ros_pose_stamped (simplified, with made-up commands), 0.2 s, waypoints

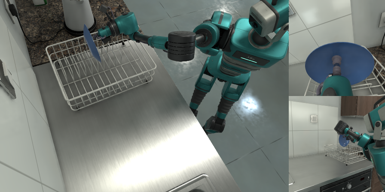R 311 -653 242, 72 -67 -18, -68 -73 -5, 0. Camera 856 -259 906, -50 -12 -86, -35 94 7
pose: {position: {x: 0.3108, y: -0.6529, z: 0.2419}, orientation: {x: 0.708, y: -0.297, z: 0.603, w: 0.217}}
gripper: {position: 0.0000}

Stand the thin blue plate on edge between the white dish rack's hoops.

pose: {position: {x: 0.2914, y: -0.6771, z: 0.2319}, orientation: {x: 0.683, y: -0.271, z: 0.634, w: 0.240}}
